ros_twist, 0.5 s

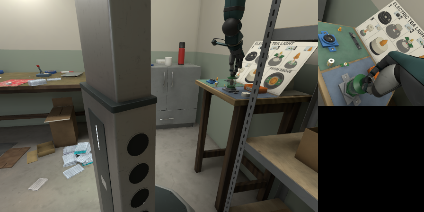R 565 1 903, 0 0 -100, 100 -3 0, 6, tips 15 32 124, 16 61 125, 6 44 69. Base. Camera -270 -431 1034, 58 73 -36, 79 -61 2

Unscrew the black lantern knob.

twist: {linear: {x: 0.000, y: 0.000, z: 0.000}, angular: {x: 0.00, y: 0.00, z: 0.00}}
gripper: {position: 0.013}
thumb: {thumb_x: -0.002, thumb_y: -0.032, thumb_z: 0.007}
index: {index_x: -0.005, index_y: 0.031, index_z: 0.007}
middle: {middle_x: 0.000, middle_y: 0.002, middle_z: 0.014}
cmd_vel: {linear: {x: 0.000, y: 0.000}, angular: {z: 0.000}}
